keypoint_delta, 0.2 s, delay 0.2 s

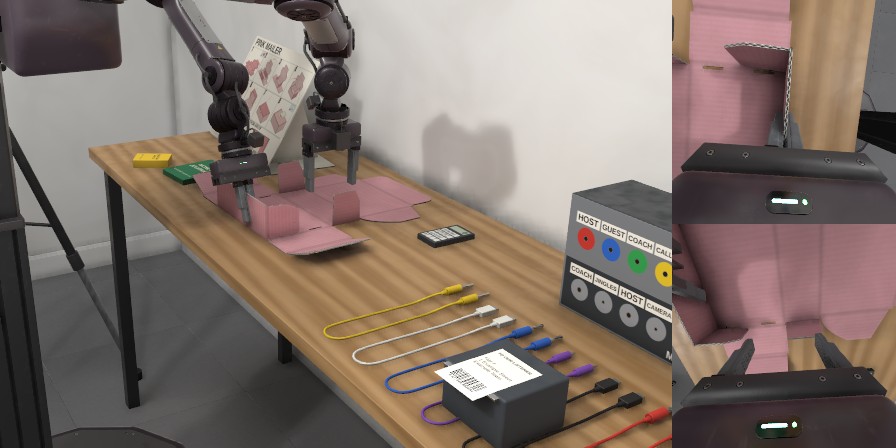R -3 548 1614, -1 100 -1, 85 1 52, 88. L -168 618 1599, 21 93 -31, -85 1 -53, 3. Base. Camera 1446, 0 37 93, 100 -1 0

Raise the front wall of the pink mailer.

R525554516500500500500499500 L500504500501499502494499497 B500500500
